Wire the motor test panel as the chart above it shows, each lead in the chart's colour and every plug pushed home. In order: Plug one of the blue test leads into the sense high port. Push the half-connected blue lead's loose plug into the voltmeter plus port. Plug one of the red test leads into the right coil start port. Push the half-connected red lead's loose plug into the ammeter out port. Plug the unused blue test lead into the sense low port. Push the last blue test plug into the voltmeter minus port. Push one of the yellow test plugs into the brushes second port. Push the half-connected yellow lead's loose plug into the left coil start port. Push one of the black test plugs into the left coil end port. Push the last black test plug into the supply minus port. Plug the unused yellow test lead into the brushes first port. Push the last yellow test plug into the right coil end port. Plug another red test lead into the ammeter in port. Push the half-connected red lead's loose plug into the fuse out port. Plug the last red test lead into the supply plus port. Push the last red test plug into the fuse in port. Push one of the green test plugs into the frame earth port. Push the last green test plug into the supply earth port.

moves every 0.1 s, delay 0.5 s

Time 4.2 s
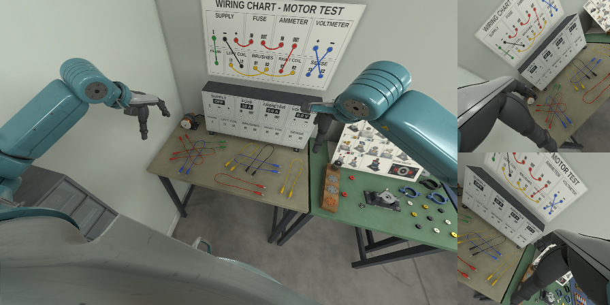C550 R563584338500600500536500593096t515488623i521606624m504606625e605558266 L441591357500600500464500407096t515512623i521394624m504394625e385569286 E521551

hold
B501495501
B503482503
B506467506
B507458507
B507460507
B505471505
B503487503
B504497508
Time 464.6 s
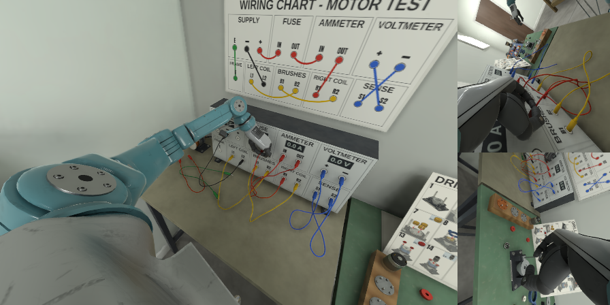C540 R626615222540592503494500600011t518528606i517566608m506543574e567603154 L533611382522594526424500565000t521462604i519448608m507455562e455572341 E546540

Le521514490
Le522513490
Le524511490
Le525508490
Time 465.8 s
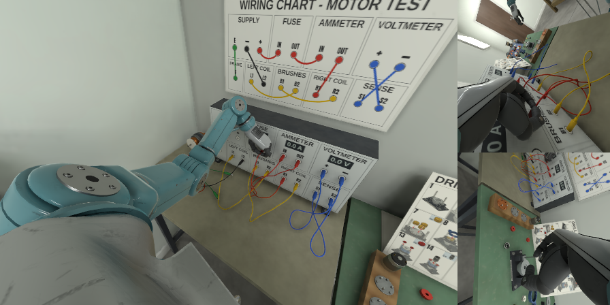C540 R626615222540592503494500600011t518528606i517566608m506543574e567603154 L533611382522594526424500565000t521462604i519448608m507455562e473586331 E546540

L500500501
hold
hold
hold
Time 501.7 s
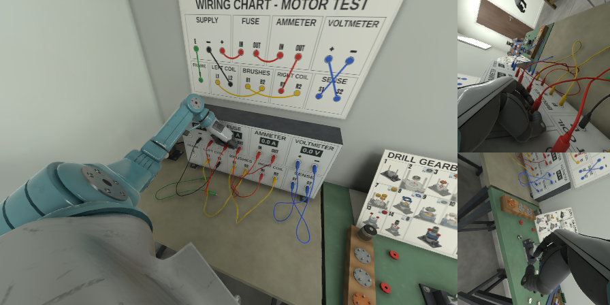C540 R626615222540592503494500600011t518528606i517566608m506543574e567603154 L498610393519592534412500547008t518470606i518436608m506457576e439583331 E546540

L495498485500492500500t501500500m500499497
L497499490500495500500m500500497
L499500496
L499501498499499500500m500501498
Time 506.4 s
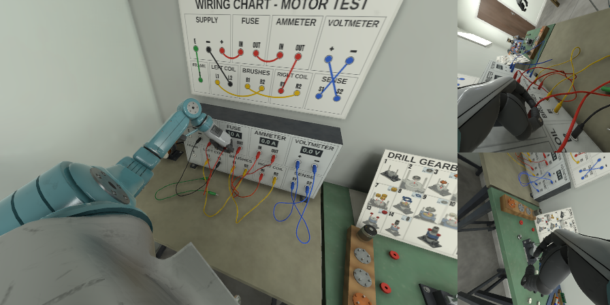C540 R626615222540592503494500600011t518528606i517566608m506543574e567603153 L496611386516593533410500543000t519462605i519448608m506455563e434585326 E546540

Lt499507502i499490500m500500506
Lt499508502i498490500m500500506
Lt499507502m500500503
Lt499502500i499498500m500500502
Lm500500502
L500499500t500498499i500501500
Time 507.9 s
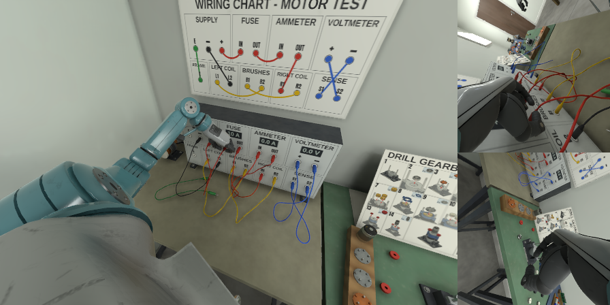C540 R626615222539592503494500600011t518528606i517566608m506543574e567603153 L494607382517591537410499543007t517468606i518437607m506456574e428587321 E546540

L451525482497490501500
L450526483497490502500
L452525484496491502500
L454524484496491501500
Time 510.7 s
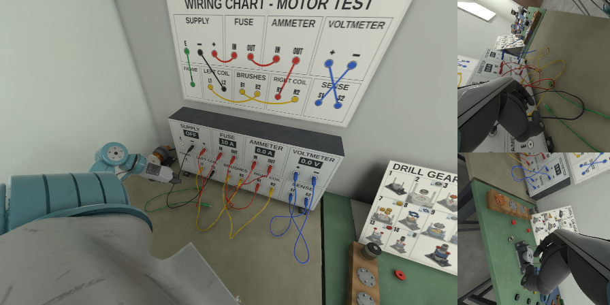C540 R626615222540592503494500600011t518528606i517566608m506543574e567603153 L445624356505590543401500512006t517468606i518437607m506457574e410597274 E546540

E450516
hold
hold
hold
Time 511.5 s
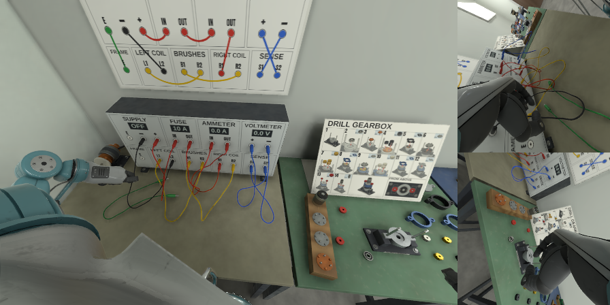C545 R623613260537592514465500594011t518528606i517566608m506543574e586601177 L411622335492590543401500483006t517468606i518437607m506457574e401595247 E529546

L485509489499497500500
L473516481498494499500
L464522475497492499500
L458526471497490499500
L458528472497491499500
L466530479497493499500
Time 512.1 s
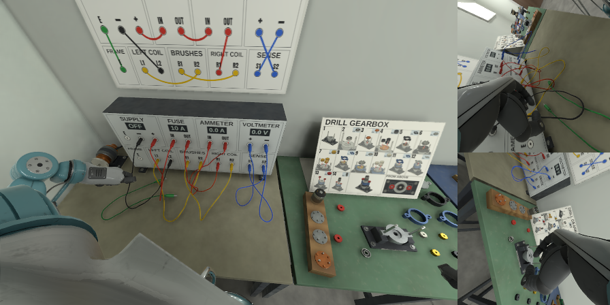C545 R623613260537592514465500594011t518528606i517566608m506543574e586601177 L408623333492590543402499482006t517468606i518437607m506457574e401595244 E529546

L476530488498495500500
L486524497499497501500
L494517502
L499509503
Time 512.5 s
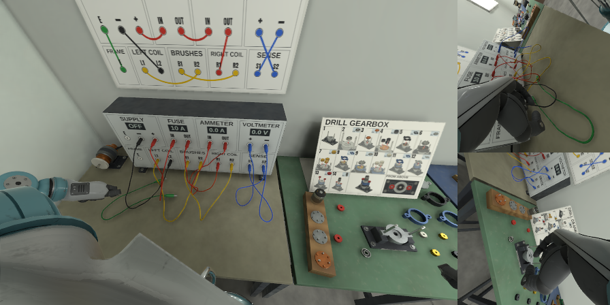C545 R623613260537592514465500594011t518528606i517566608m506543574e586601177 L393632323488592538405500470006t517468606i518437607m506457574e403593236 E529546

L500503501
L500500500
hold
hold
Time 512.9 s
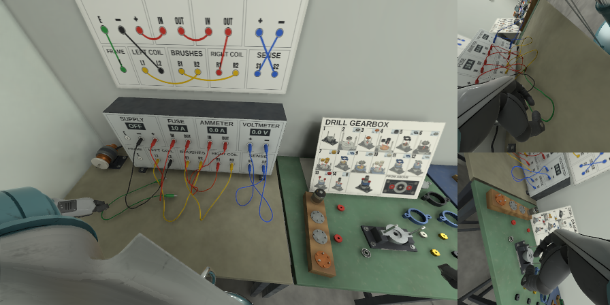C545 R623613260537592514465500594011t518528606i517566608m506543574e586601177 L384644318487593535407500464006t517468606i518437607m506457574e404594237 E529546

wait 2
L500501500500495499500
L500502500500490499500
L500503500500488500500
L500504501500488500500
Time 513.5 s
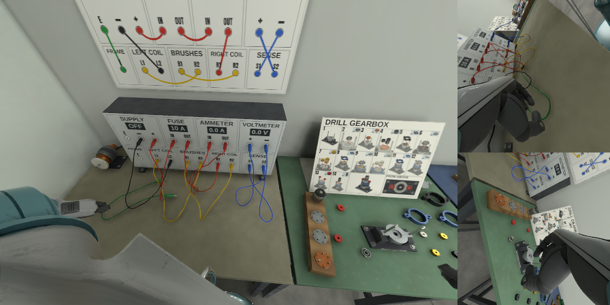C545 R623613260537592514465500594011t518528606i517566608m506543574e586601177 L384645319486593535407500464006t517468606i518437607m506457574e404594237 E529546

L499509503500492500500
L498514504
L497516504
L498514503
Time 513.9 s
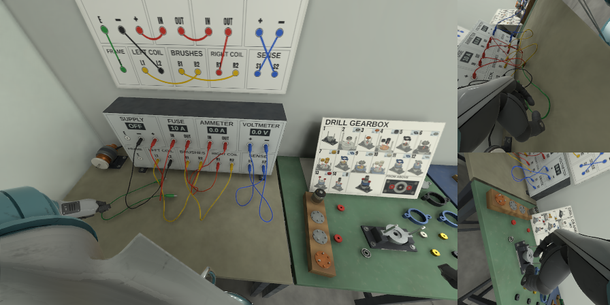C545 R623613260537592514465500594011t518528606i517566608m506543574e586601177 L384646319483593533411500454006t517468606i518437607m506457574e406596236 E529546

L499511502
L499508502
L499506501
L500504500
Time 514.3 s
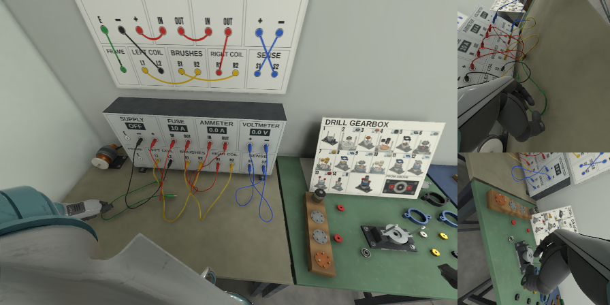C545 R623613260537592514465500594011t518528606i517566608m506543574e586601177 L383651320481593532415500447006t517468606i518437607m506457574e408598237 E529546

Li500500501
Lt500501501
hold
Li500499502
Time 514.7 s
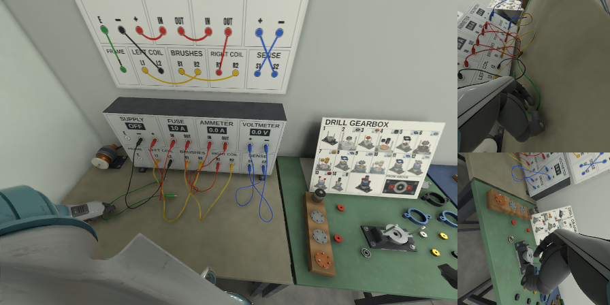C545 R623613260537592514465500594011t518528606i517566608m506543574e586601177 L382654321481593532415500448006t517468606i518438607m506457574e409598239 E529546

Lt500498501i500501502
Lt500496500i500504501
Lt500496500i500504501
L499504499t500497500i500505500
Li500504501
Lt500498500i500504501
Li500504501
Lt500498500i500504501
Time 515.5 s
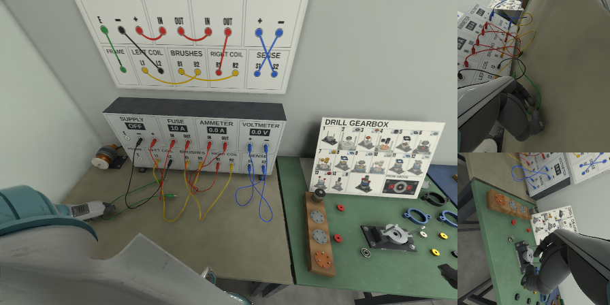C545 R623613260537592514465500594011t518528606i517566608m506543574e586601177 L382654321481593532415501448001t517465606i518441607m506457574e408598239 E529546

Lt500497500i500504500
Lt500496500i500504500
hold
Lt501496500i501503500
Li501504500
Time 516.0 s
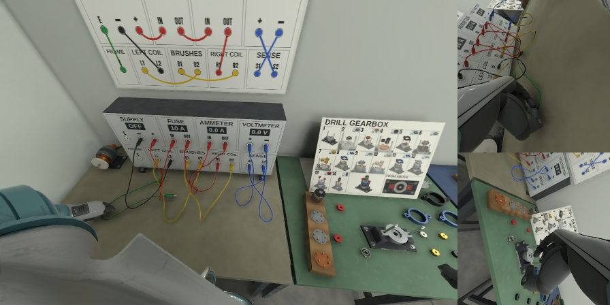C545 R623613260537592514465500594011t518528606i517566608m506543574e586601177 L382654321481593532415501448000t517462606i519447607m506457574e408598239 E529546

Lt501496497i501504498
Lt502485490i502513491m500500498
Lt504477482i504521483m500500497
Lt505474480i505523481m500500497
Lm500500497
Lm500500497
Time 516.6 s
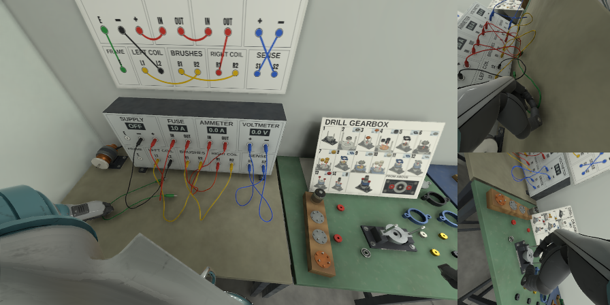C545 R623613260537592514465500594011t518528606i517566608m506543574e586601178 L382654321481593532415501447000t517460607i520448608m506457574e408598239 E529546

L499501499i506523480m500500497
L498497499t505475479m500500497e501501500
L496489499501502501500m500500497
L494480500502505501500t505475480i506522481m500500497
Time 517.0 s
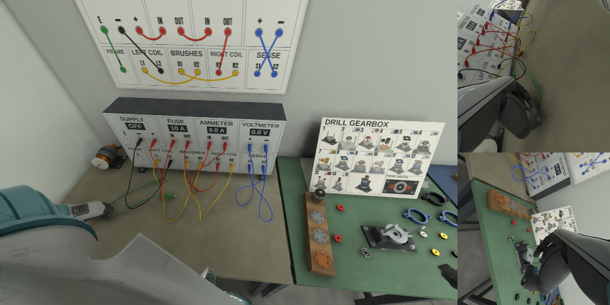C545 R623613260537592514465500594011t518528606i517566608m506543574e586601178 L382654321481593532415501448000t517459607i519448608m507457570e408598239 E529546

L486473502504509502500t504479484i505520484m500500497
L480468504507512503500t503482487i504517487m500500497
L479462505507512503500t503486491i503513491m500500497
L483457506507511503500m500499498
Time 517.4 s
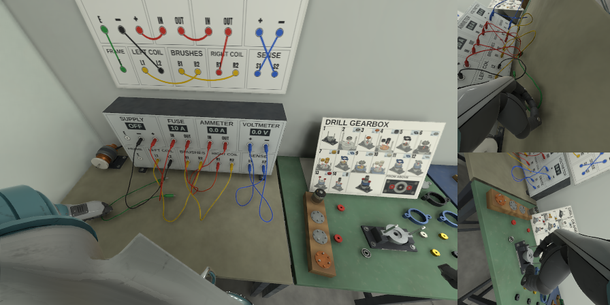C545 R623613260537592514465500594011t518528606i517566608m506543574e586601177 L382652321481593532414500448000t517459607i519448608m507457567e409598238 E529546

L490452508506508502500m500498499
L495449510505506501500
L497447510504505501500m500499501
L498447510504504501500t503483489i503515489
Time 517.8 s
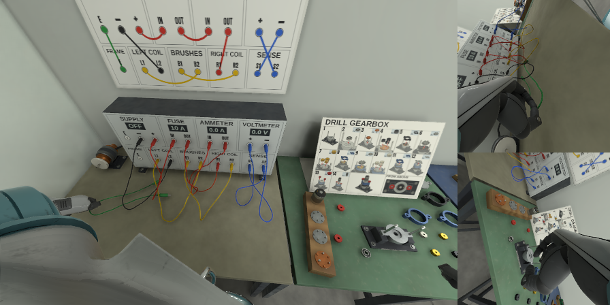C545 R623613260537592514465500594011t518528606i517566608m506543574e586601177 L375639322483589543407501462000t517459607i519448608m507457563e401593240 E529546

L499448510503504501500t503485490i503514490
L500449510502505501500
L502451510502505500500t503482488i503516488
L504453510501505500500t504480485i504518485
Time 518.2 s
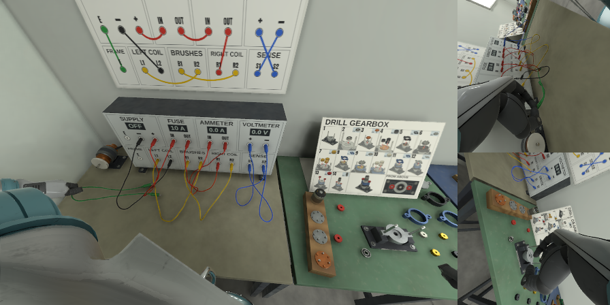C545 R623613260537592514465500594011t518528606i517566608m506543574e586601177 L372617326486585551404501472000t517459607i519448608m507455562e393586242 E529546

L505454510500505500500t504478483i505520483
L506455510500505500500t505476481i506522481
L506457510500505500500t505474478i506524479
L505460509500505500500
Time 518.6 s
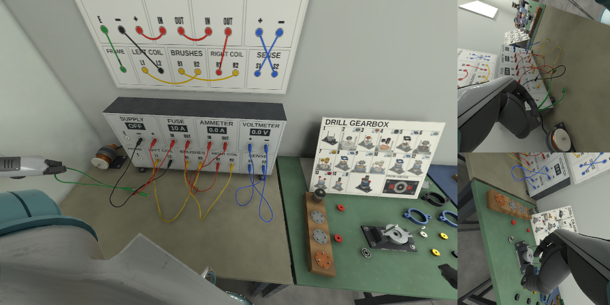C545 R623613260537592514465500594011t518528606i517566608m506543574e586601177 L372595331488583555402500478000t517459607i519448608m507455563e386579247 E529546

L504469507500504500500i506524478
L502480504
L501490502501501500500
hold
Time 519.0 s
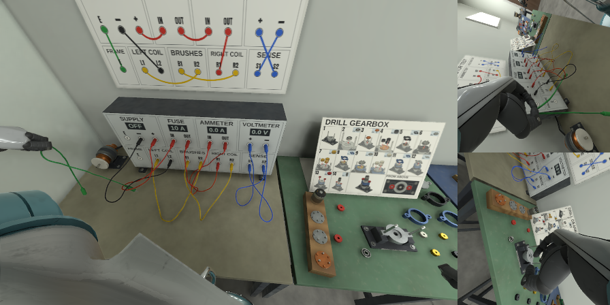C545 R623613260537592514465500594011t518528606i517566608m506543574e586601177 L374576335492583556401500486000t517459607i519449608m507455563e380570255 E529546

Lt505473478
hold
hold
Lt506473477
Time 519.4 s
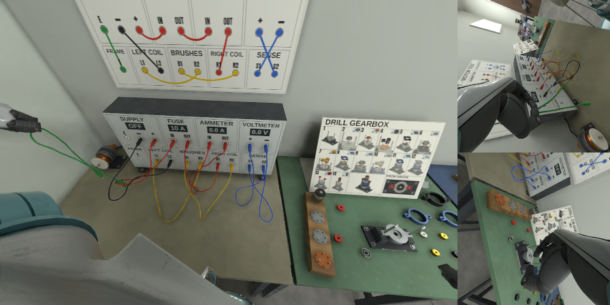C545 R623613260537592514465500594011t518528606i517566608m506543574e586601177 L376566337494583556401500489000t517459607i519449609m507455563e378565260 E529546

hold
hold
hold
hold
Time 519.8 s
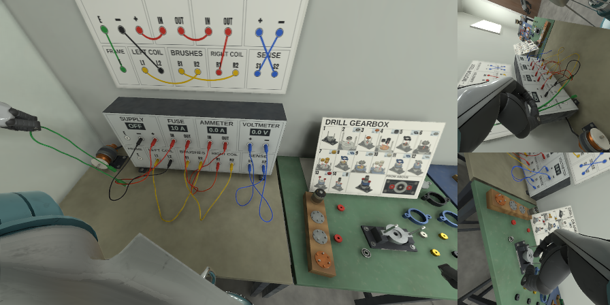C545 R623613260537592514465500594011t518528606i517566608m506543574e586601177 L376566337494582556401500490000t517459608i519448609m507455563e378565260 E529546

hold
hold
hold
hold
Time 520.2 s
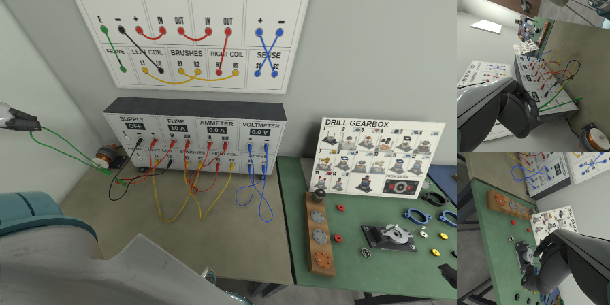C545 R623613260537592514465500594011t518528606i517566608m506543574e586601177 L376566337494582556401500490000t517459608i519448609m507455563e378565260 E529546

hold
hold
hold
hold
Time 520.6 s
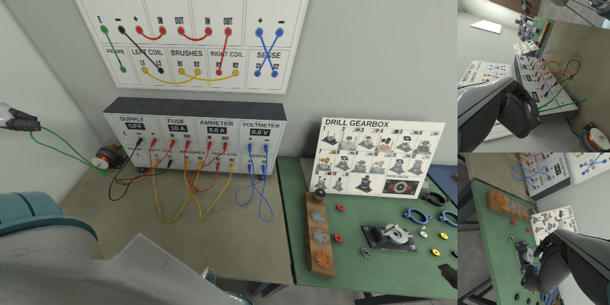C545 R623613260537592514465500594011t518528606i517566608m506543574e586601177 L376566337494582556401500490000t517459608i519448609m507455563e378565260 E529546

hold
hold
hold
hold
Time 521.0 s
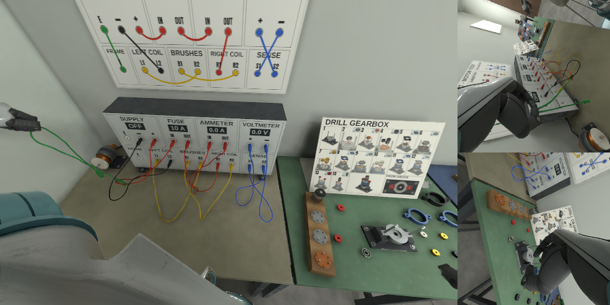C545 R623613260537592514465500594011t518528606i517566608m506543574e586601177 L376566337494582556401500490000t517459608i519448609m507455563e378565260 E529546

hold
hold
hold
hold
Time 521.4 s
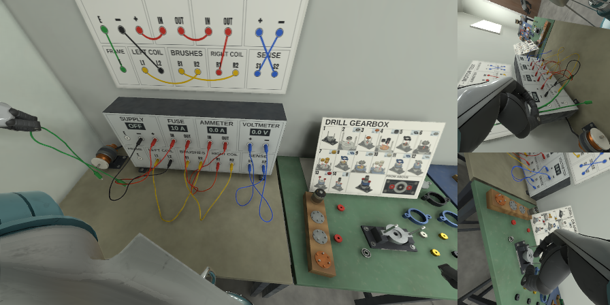C545 R623613260537592514465500594011t518528606i517566608m506543574e586601177 L376566337494582556401500490000t517459608i519448609m507455563e378565260 E529546

hold
hold
hold
hold
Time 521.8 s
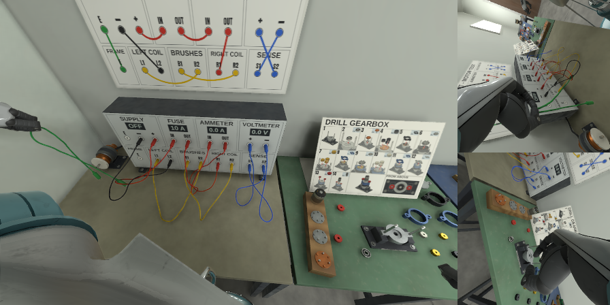C545 R623613260537592514465500594011t518528606i517566608m506543574e586601177 L376566337494582556401500490000t517459608i519448609m507455563e378565260 E529546

hold
hold
hold
hold
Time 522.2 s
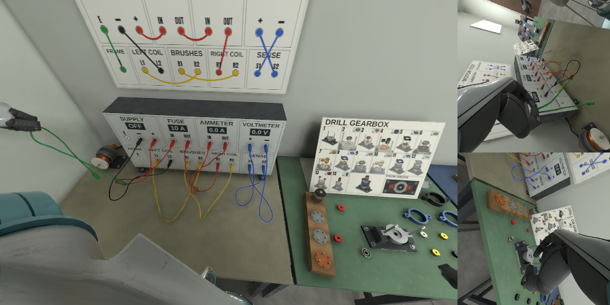C545 R623613260537592514465500594011t518528606i517566608m506543574e586601177 L376566337494582556401500490000t517459608i519448609m507455563e378565260 E529546

L503497501
L507494502501500500500
L513489503503500500500
L518485504505500500500
L522482506506500500500t505476481i506522481m500500499
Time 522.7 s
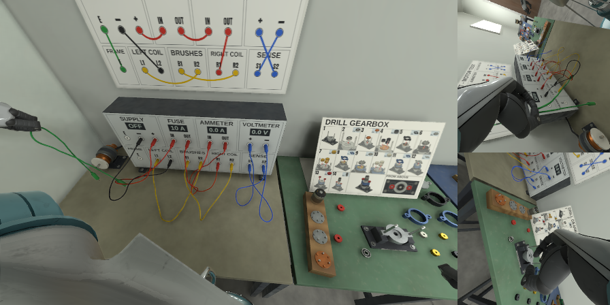C545 R623613260537592514465500594011t518528606i517566608m506543574e586601177 L376566337494582556401500490000t517459608i519448609m507455563e378565260 E529546

L523482506506500501500t504479484i505519484m500500498
L523482506506500501500t503483488i504516488
L522481506506500500500t503482487i504517487
L523481506506501500500t504479484i505519484m500500501e499496504
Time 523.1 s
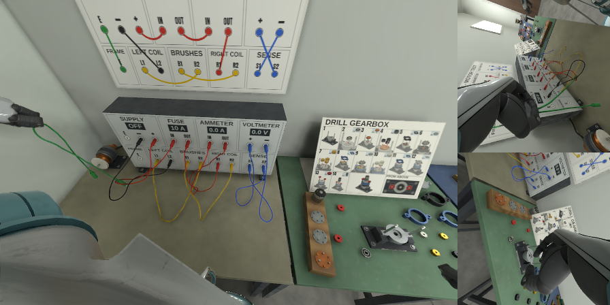C545 R623613260537592514465500594011t518528606i517566608m506543574e586601177 L381562339494580560401500490000t517459608i519448609m507455563e378566261 E529546

L523482506505501500500t504477482i505521482
L523482505505500500500t505475480i506523480
L523482506506500500500t506473477i507524477m500500501
L523482506506500501500t505476481i506522481
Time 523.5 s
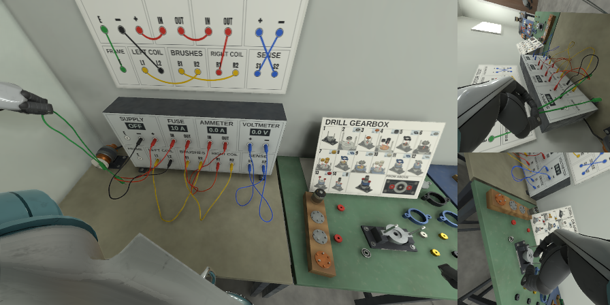C545 R623613260537592514465500594011t518528606i517566608m506543574e586601177 L390553341493575566401500489000t517459608i519449609m507455561e378566263 E529546

L523482506506501501500t504479484i505519484m500500499
L523481506506501500500t503483488i504516488m500499498
L523481506506500500500t503486490i503514490m500500499
L522482506506500500500
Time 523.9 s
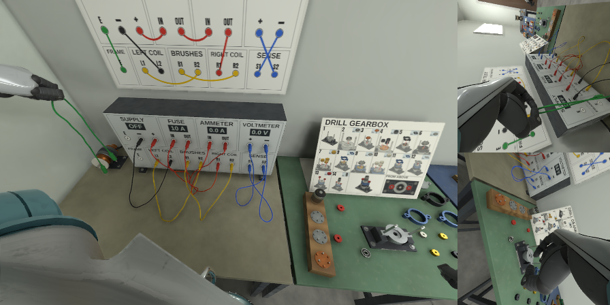C545 R623613260537592514465500594011t518528606i517566608m506543574e586601177 L400546344493569572401500490000t517459608i519449609m507455562e378564266 E529546

L522482506506500500500t503485490m500501501
L522482505505500500500
L520484505505500501500m500500501
L515488504504501500500
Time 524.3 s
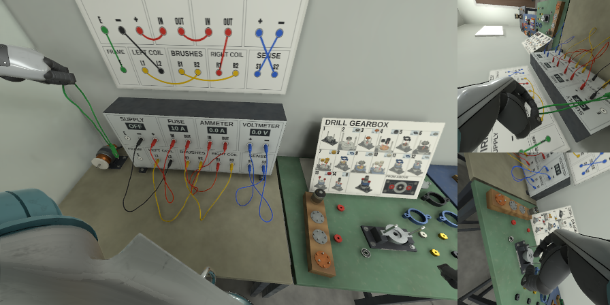C545 R623613260537592514465500594011t518528606i517566608m506543574e586601177 L410538347492563578401500490000t517459608i519449609m507454561e378562270 E529546

L510492503503500500500
L505496501
hold
hold
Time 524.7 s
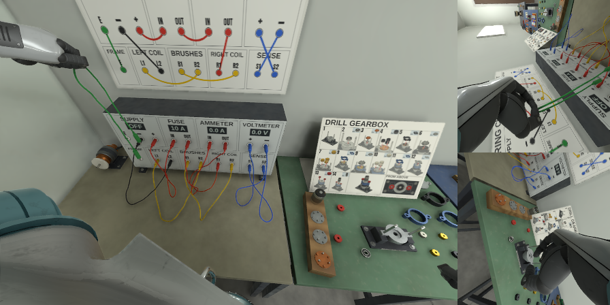C545 R623613260537592514465500594011t518528606i517566608m506543574e586601177 L419530350492556582401500490000t517459608i519449609m507455562e377557276 E529546

hold
hold
hold
hold
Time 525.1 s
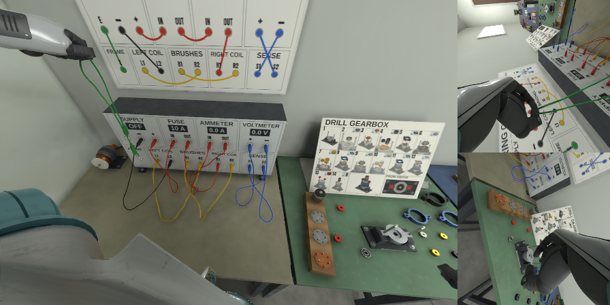C545 R623613260537592514465500594011t518528606i517566608m506543574e586601177 L422528350491554584401500490000t517459608i519449609m507455562e377556277 E529546

hold
hold
hold
hold
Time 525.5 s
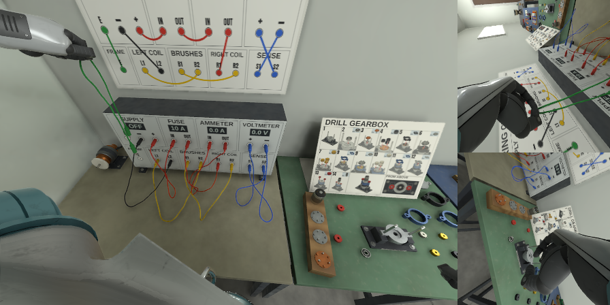C545 R623613260537592514465500594011t518528606i517566608m506543574e586601177 L422528350492554584401500490000t517459608i519449609m507455562e377556277 E529546

hold
hold
hold
hold
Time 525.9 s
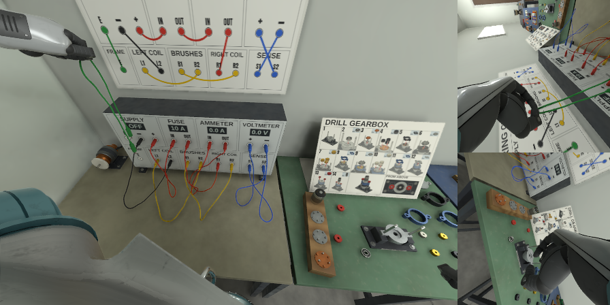C545 R623613260537592514465500594011t518528606i517566608m506543574e586601177 L422528350492554584401500490000t517459608i519449609m507455562e377556277 E529546

hold
hold
hold
hold
